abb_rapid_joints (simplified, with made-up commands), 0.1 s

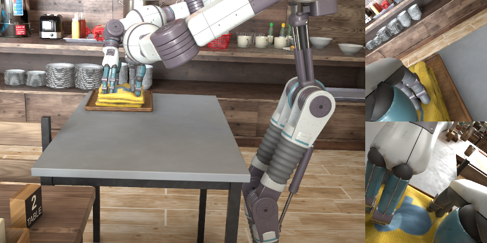R joints 67 54 -73 86 105 -57 -66, 656 -269 67, 0 -1 -100, 11 99 -1, 118, tips 22 -9 152, 30 129 154, 5 130 154. L joints 70 17 -85 94 64 -50 -9, 550 -223 67, 0 0 -100, -12 99 0, 53, tips 22 -21 153, 30 -94 155, 6 -95 154. Torso joints 545. Base. Camera 474 1657 487, -6 -96 -28, -100 5 5
T_ROB_R: MoveAbsJ [66.9,53.7,-73.1,85.6,104.8,-57.3,-66.5], v10, fine, tool0;
T_ROB_R: g_MoveTo 117.6;
T_ROB_R: Set_thumb [22.0,-8.6,152.3];
T_ROB_R: Set_index [30.0,128.6,154.0];
T_ROB_R: Set_middle [5.3,130.2,154.5];
T_ROB_L: MoveAbsJ [70.1,16.8,-85.3,93.7,63.9,-50.1,-8.6], v10, fine, tool0;
T_ROB_L: g_MoveTo 53.1;
T_ROB_L: Set_thumb [21.5,-20.9,153.0];
T_ROB_L: Set_index [30.1,-94.2,154.5];
T_ROB_L: Set_middle [6.2,-94.7,154.3];
Set_torso [544.6];
Set_base [0.0,0.0,0.0];

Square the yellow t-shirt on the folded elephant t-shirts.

T_ROB_R: MoveAbsJ [67.8,54.4,-72.6,86.9,104.6,-58.3,-65.1], v100, fine, tool0;
T_ROB_R: g_MoveTo 118.5;
T_ROB_R: Set_thumb [22.0,-9.9,152.3];
T_ROB_R: Set_index [30.1,130.2,153.7];
T_ROB_R: Set_middle [5.4,130.2,154.5];
T_ROB_L: MoveAbsJ [71.2,16.9,-84.7,94.6,65.4,-51.6,-8.6], v100, fine, tool0;
T_ROB_L: g_MoveTo 53.6;
T_ROB_L: Set_thumb [21.7,-20.5,153.2];
T_ROB_L: Set_index [30.2,-94.4,154.6];
T_ROB_L: Set_middle [6.3,-95.2,154.4];
